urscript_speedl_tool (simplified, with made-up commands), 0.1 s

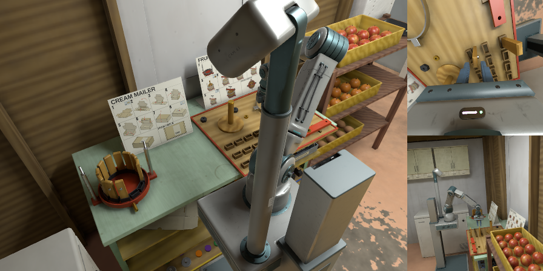R 246 843 1068, 0 100 0, 24 0 -97, 26. Base. Camera 1005, -3 67 74, 100 5 0

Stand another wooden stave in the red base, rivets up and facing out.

speedl(in_tool([-0.003, 0.000, 0.084, 0.00, 0.00, 0.00]), a=5)
rq_move(195)
set_base([0.000, 0.000, 0.00])
